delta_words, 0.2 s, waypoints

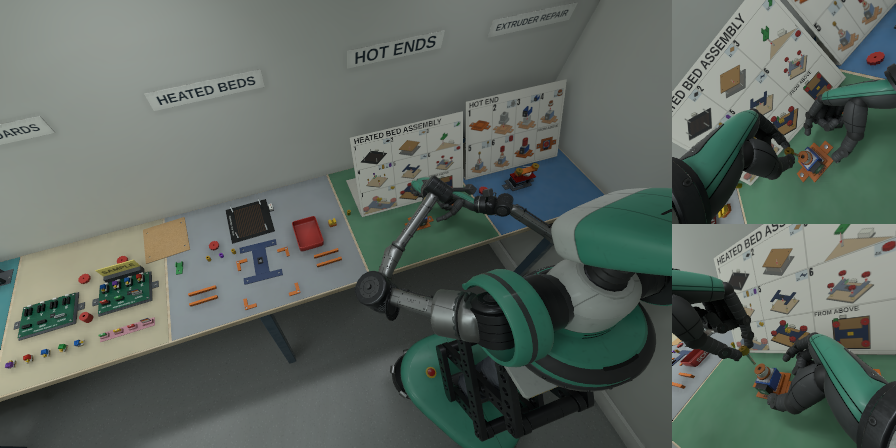R 325 999 719, -81 52 -26, -31 0 95, 38, tips 15 11 125, 15 83 125, 6 44 74, -10 40 66, -22 39 59. L 276 937 711, -1 100 0, 0 0 -100, 2, tips 15 -34 124, 16 -58 126, 7 -45 63, -10 -43 56, -22 -42 51. Base. Camera 1061, -2 83 56, 100 3 0

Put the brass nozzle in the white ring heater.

R right 0 tipaway 0 open 1t500500500i500500500m501500500r500500500l500500499 L right 1 down 2 tipaway 1 close 2t501493498i501508498m500500500r500500500l500500500 B500500500
